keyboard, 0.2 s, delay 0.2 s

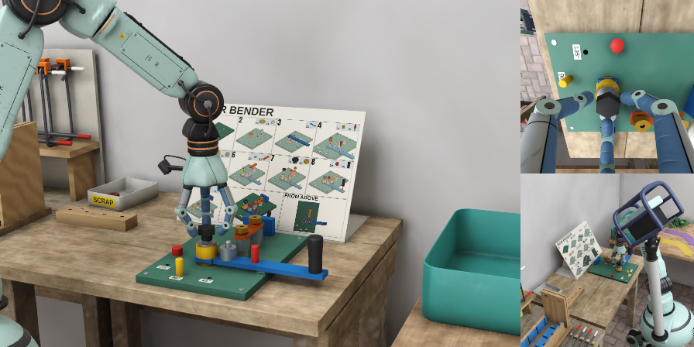R -116 494 1424, 1 100 -1, 81 0 58, 45, tips 0 -30 147, 26 15 147, -26 15 146. Base. Camera 570, -1 26 96, 100 2 0

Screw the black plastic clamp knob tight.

> q22
